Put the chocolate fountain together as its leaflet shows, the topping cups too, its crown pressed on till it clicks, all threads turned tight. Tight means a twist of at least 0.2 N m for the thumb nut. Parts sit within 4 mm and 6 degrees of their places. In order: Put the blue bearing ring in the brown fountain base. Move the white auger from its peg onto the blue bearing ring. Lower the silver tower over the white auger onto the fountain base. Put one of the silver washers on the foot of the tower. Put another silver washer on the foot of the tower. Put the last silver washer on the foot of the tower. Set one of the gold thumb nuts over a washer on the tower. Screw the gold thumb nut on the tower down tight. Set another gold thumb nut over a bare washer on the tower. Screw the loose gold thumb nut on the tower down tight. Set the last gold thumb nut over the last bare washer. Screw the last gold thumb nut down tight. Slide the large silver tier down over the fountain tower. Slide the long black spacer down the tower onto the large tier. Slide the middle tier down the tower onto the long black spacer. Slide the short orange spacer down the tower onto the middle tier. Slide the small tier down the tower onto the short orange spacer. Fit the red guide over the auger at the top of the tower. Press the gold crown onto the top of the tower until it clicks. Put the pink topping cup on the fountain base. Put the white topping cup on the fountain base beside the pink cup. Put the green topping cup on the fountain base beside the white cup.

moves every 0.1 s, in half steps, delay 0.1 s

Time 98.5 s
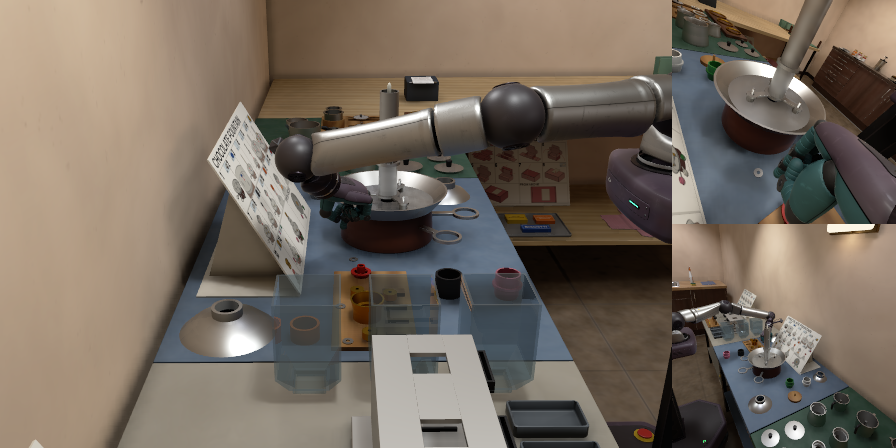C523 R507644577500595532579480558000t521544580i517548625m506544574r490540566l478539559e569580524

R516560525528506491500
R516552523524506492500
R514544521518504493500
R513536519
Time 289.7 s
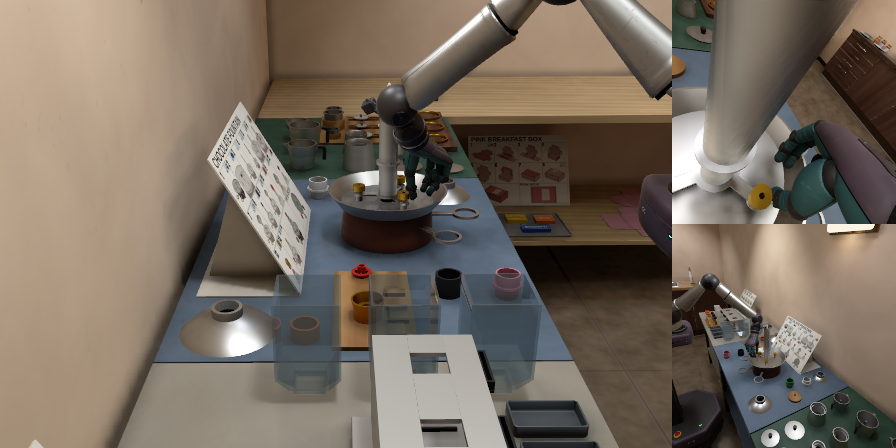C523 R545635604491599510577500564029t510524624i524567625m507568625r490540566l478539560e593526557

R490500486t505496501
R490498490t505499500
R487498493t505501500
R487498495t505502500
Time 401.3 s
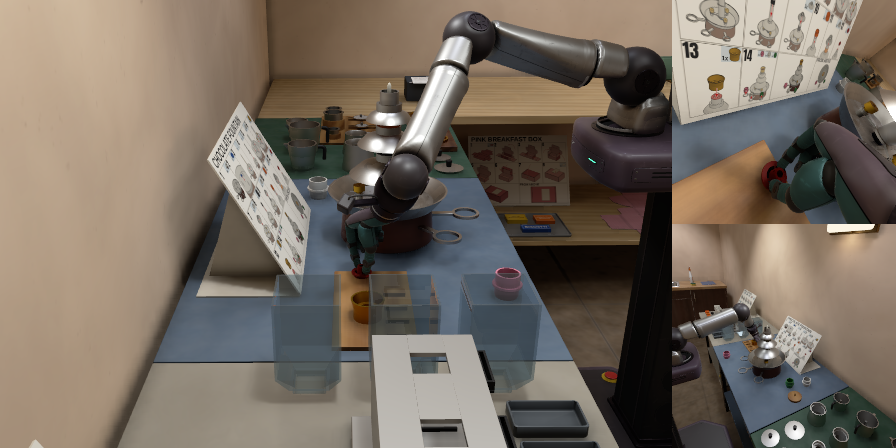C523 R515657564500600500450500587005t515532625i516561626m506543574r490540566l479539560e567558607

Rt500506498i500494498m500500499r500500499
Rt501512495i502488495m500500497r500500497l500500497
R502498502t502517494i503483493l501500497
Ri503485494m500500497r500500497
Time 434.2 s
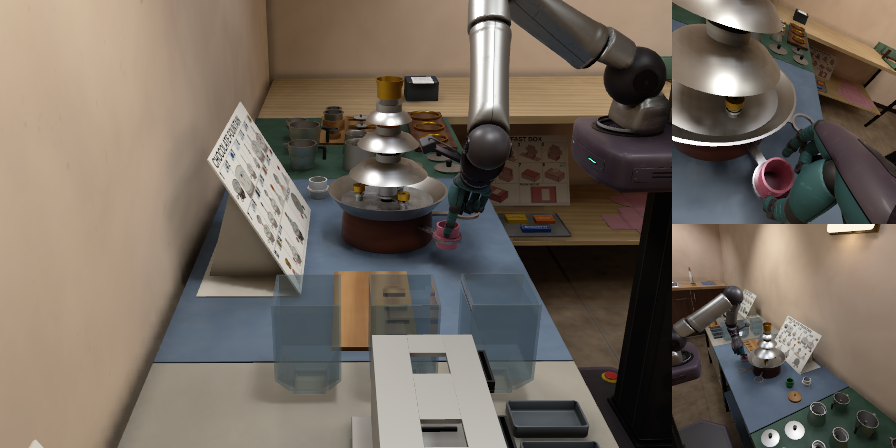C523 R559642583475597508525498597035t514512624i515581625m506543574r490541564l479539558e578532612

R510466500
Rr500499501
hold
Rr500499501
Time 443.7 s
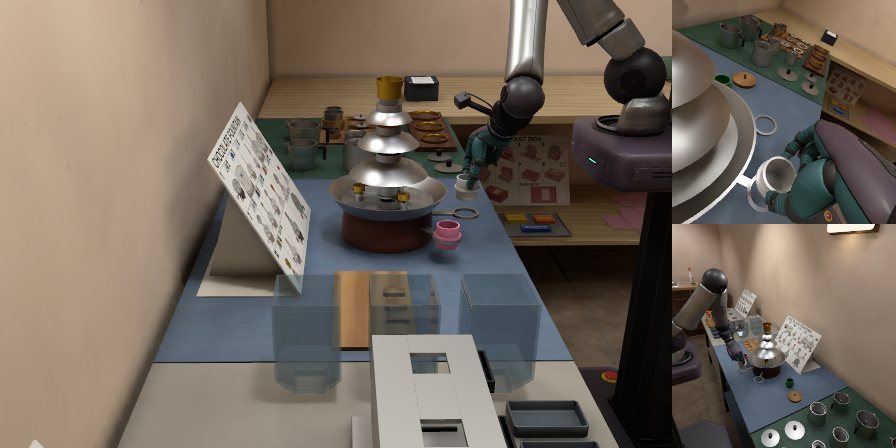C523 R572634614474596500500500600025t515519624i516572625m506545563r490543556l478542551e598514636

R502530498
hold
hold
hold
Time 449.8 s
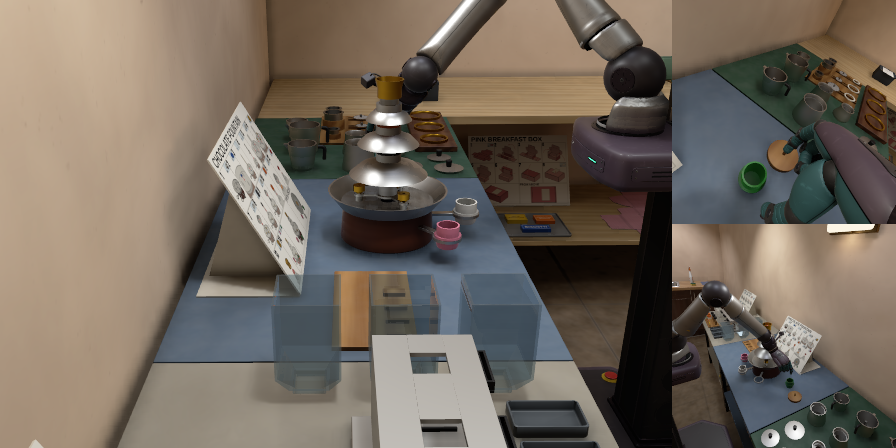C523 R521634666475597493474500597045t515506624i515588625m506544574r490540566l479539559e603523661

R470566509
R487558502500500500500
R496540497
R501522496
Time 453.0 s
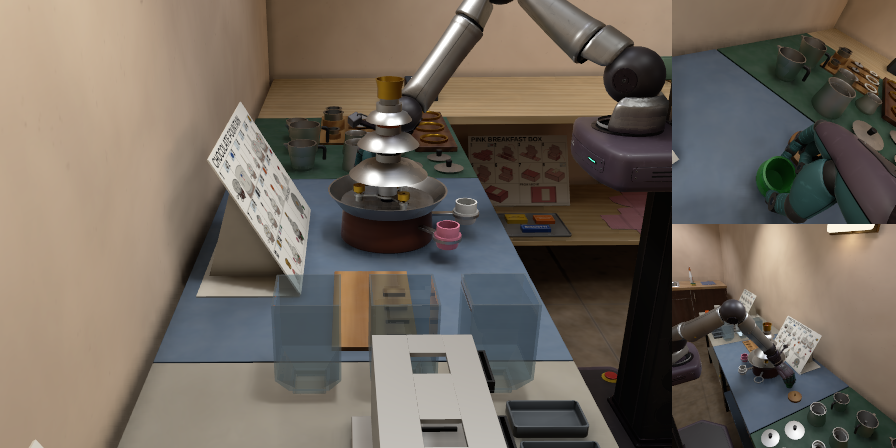C523 R517654666475597493474500597024t515520624i515573625m506544569r490540561l479540555e593537664

R500470498
R506450499t501517497m500500497r500501497l500501498
R516434501
R541426498
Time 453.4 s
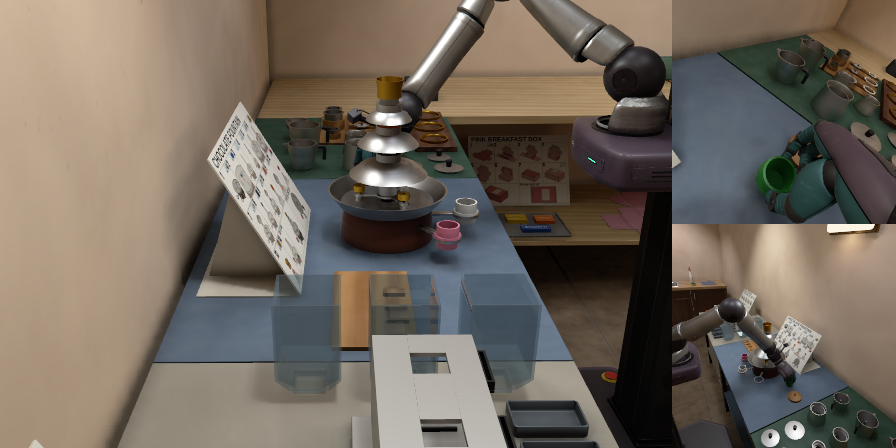C523 R517649666475597493474500597024t515519624i515573625m506544565r490541558l479540553e596532663

R575426492m500501498r500501499l500501499e568426495
R605432483
R626442471
R631450453r500501499
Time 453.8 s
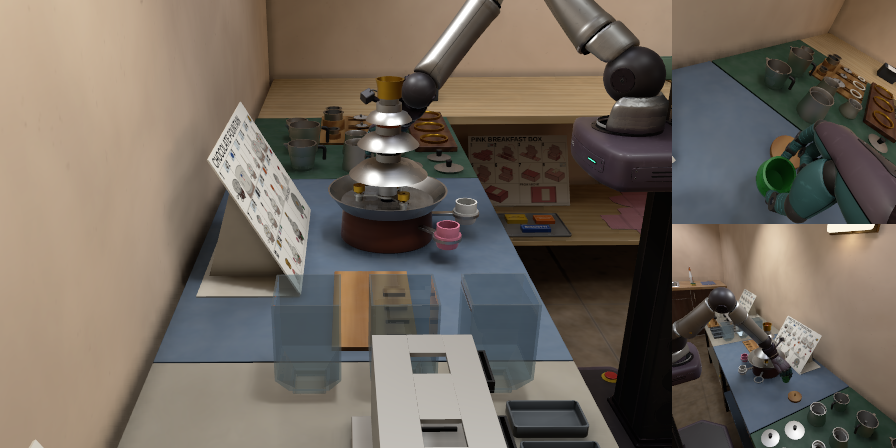C523 R526639666475597493474500597025t515519624i515573625m506545563r490542557l478541551e604523662

R632458437
R622468425
R612478415500500500500e543452457
R590494421
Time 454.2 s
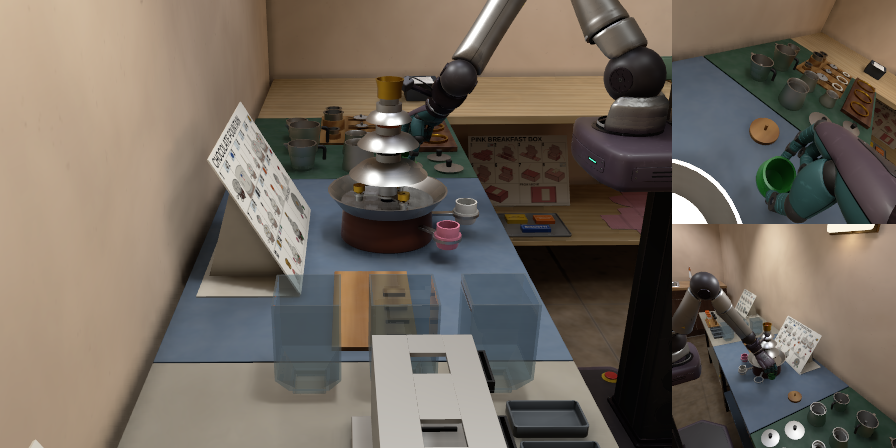C523 R546632657475597494474500597025t515519624i515573625m506545563r490542556l478541551e615511655

R563514437
R538532460
R516544479
R508542491
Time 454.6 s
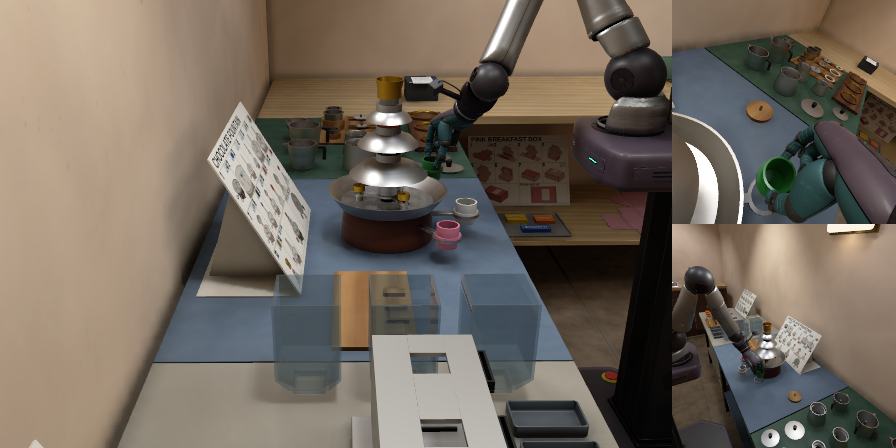C523 R558634646475596494474500597025t515519624i515573625m506545563r490542556l478541551e614510653

R503528496
hold
hold
hold
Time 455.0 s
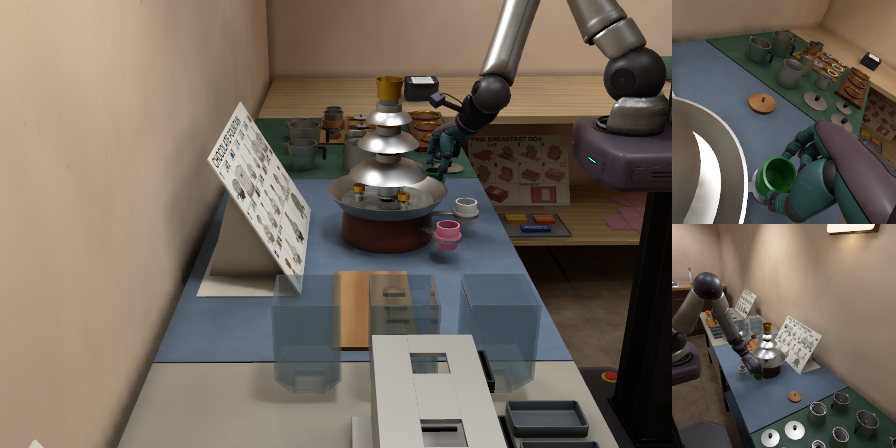C523 R559638645475597493474500597025t515519624i515573625m506545563r490542556l478541551e611513655

R502500500498500500500
R500502502
R502508502
R502514502
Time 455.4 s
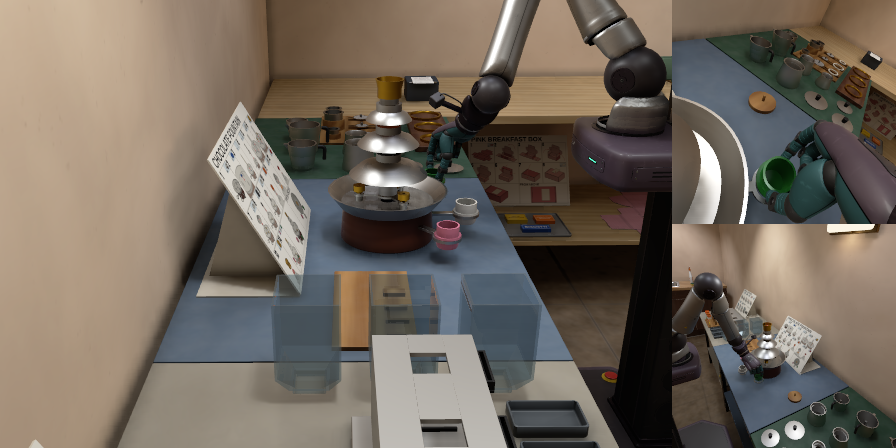C523 R559639645475597493474501597025t515519624i515573625m506545563r490542556l478541551e611513655

R502522500
R502528500
R502530500
R502526500
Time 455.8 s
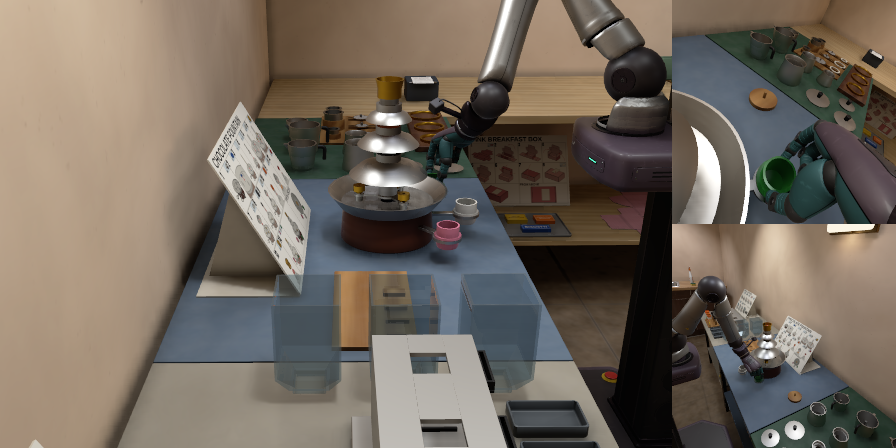C523 R558643646475597493474501597025t515519624i515573625m506545563r490542556l478541551e607517657

R502518500
hold
hold
hold
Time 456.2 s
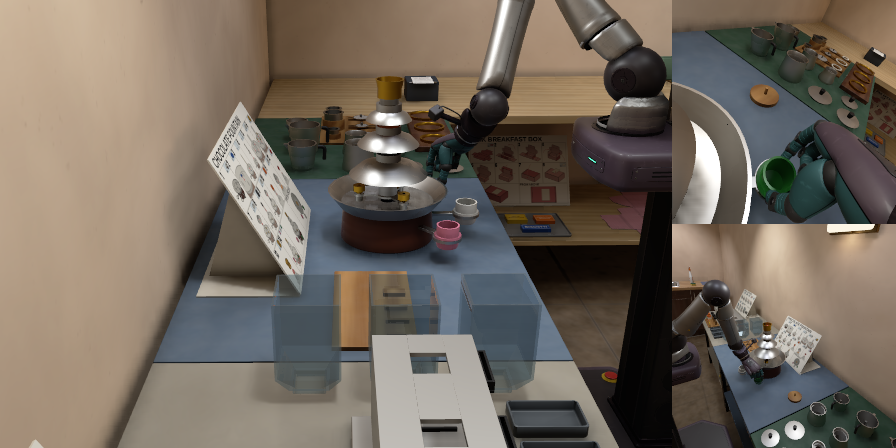C523 R558645646475597493474501597025t515519624i515573625m506545563r490542556l478541551e605519658

Rt500513498i502487498
Rt500505499i501496499
Rt500499500i500501500
Rt500497500i499503500
Rt500495500i500505500
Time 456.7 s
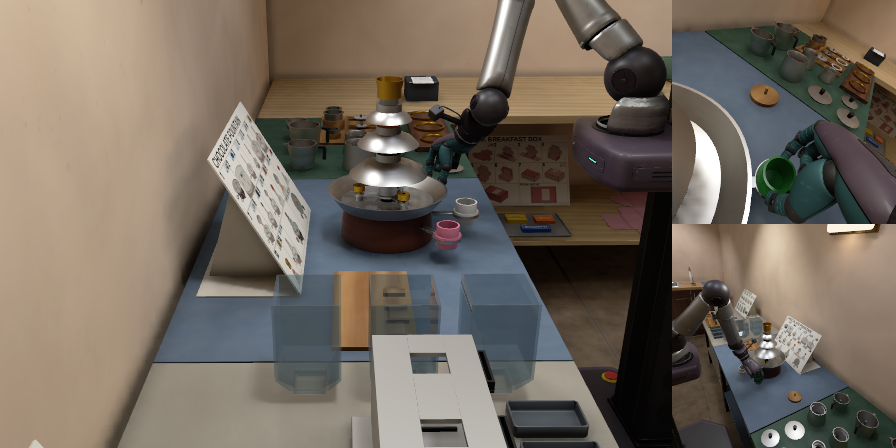C523 R558645646475597493474501597027t515518624i515575625m506545563r490542556l478541551e605519658

Rt500490500i500510500m500499505r500500503l500499501
Rt500493500i500508500m500498507r500499504l501498505
Rm500498508r500498507l500499504
Ri500501500m500500506l500499503
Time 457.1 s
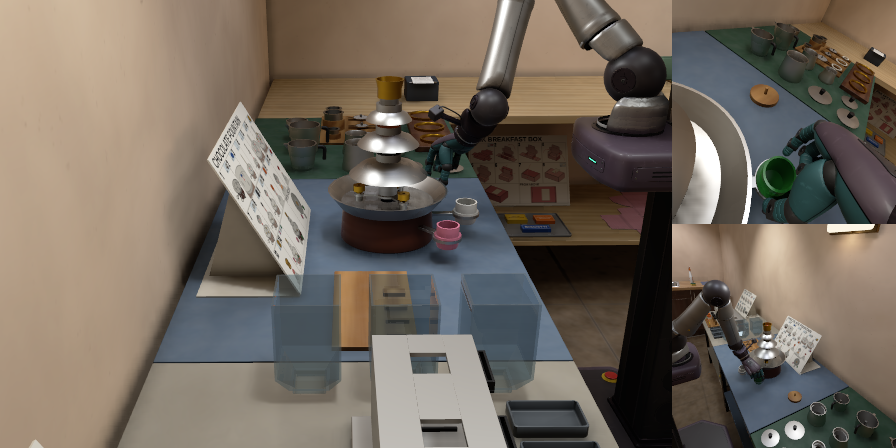C523 R558645646475597493474501597039t515510624i515584625m506543568r490542559l478540554e605519658

Rm500501504r500500504l500500502
R502496500r500500502
R506484501r500500502l501500502
R510468502m500500501
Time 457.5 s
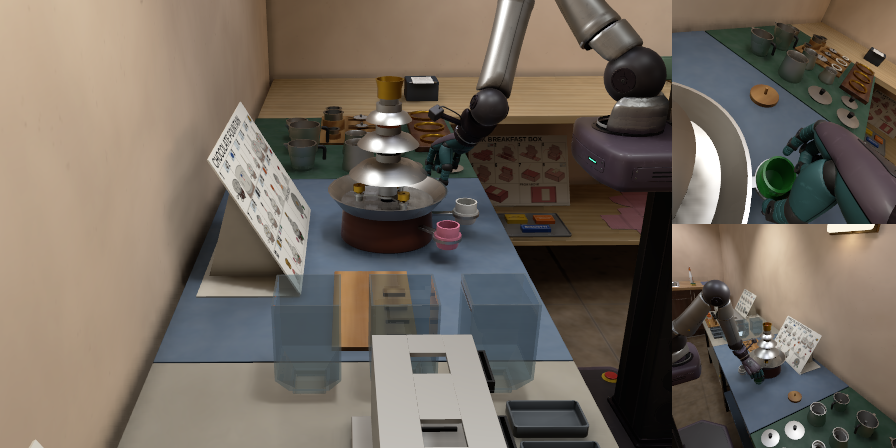C523 R558645646475597493474501597040t515509624i515584625m506544573r490540564l478539557e606519658

R516448503r500500502l500500502e552452481
R521432508l500500502
R527416519
R535404533
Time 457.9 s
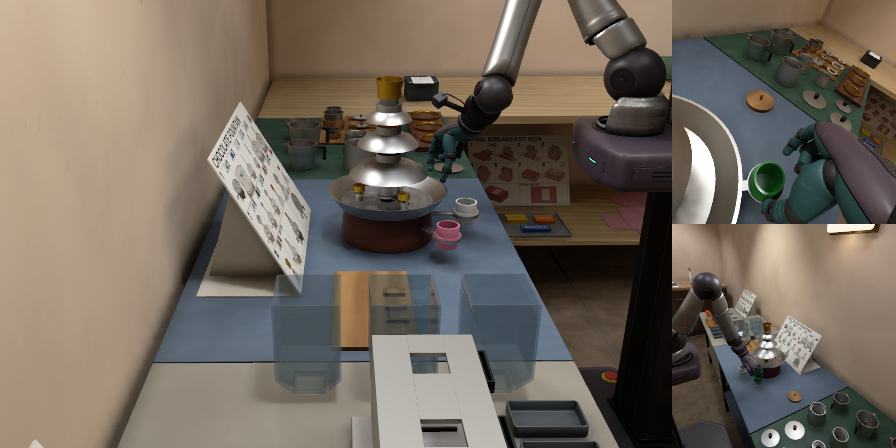C523 R561635647475597493474501597040t515509624i515584625m506544574r490540566l479539559e616510653

R539398540
R541402542
R534418535
R527436528502498500500
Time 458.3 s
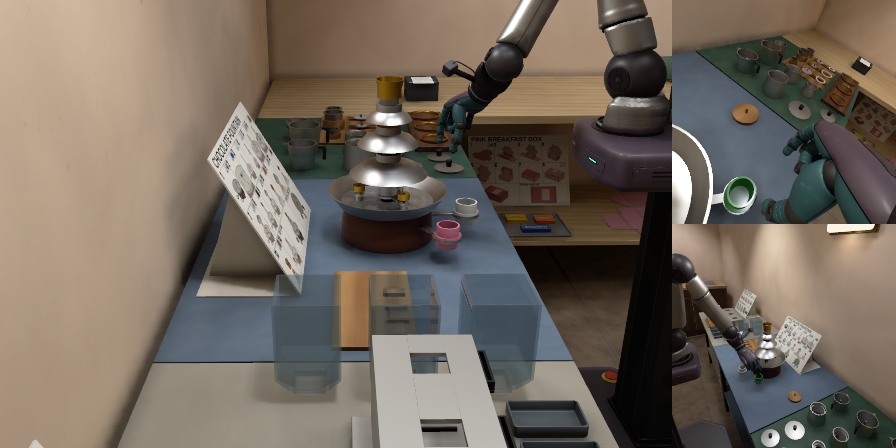C523 R567620653475597493474501597040t515509624i515584625m506544574r490540566l479539559e636497639

R517460515
hold
R504492503500500500500
hold
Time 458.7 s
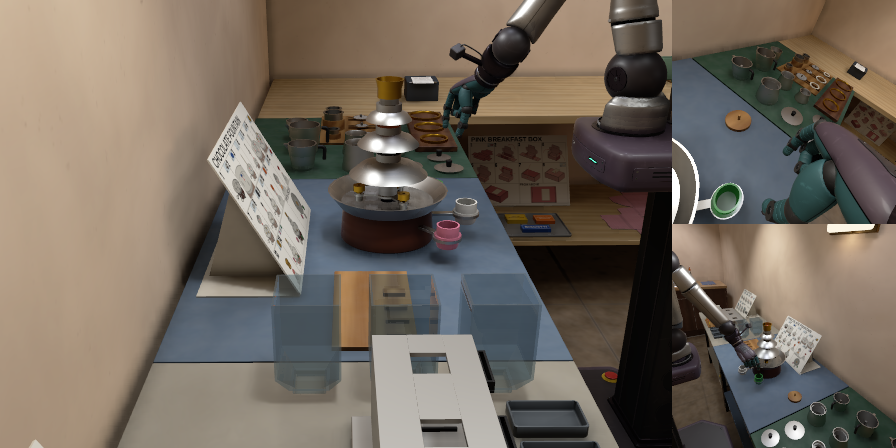C523 R569615655475597493473500596040t515509624i515584625m506544574r490540566l479539559e642494632

hold
hold
hold
hold
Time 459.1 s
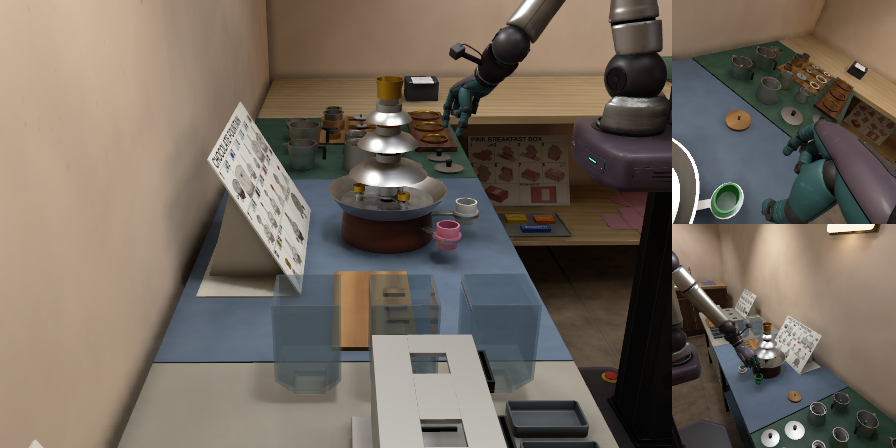C523 R569615655475597493474500596040t515509624i515584625m506544574r490540566l479539559e642494631

hold
hold
hold
hold
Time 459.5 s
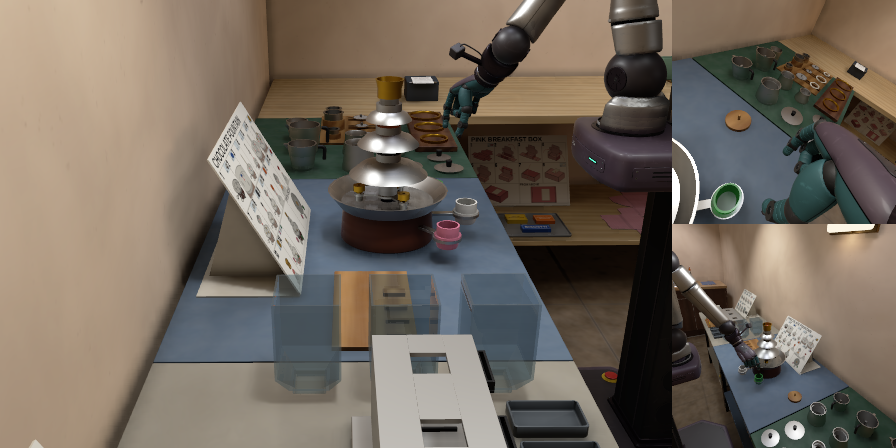C523 R569615655475597493474500596040t515509624i515584625m506544574r490540566l479539559e642494631

done
